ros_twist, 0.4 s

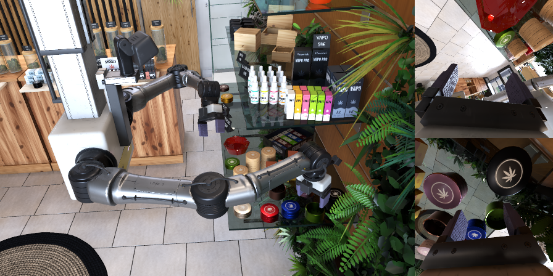R 730 -205 54, 10 9 -99, 67 -74 0, 72. L 411 135 105, 1 -65 -76, 65 -57 50, 94. Camera 430 -1047 869, -3 83 -56, 100 -1 -6

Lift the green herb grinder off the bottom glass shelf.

right_twist: {linear: {x: 0.000, y: -0.024, z: 0.007}, angular: {x: -0.03, y: 0.00, z: -0.32}}
right_gripper: {position: 0.080}
left_twist: {linear: {x: 0.000, y: 0.000, z: 0.000}, angular: {x: 0.00, y: 0.00, z: 0.00}}
left_gripper: {position: 0.094}
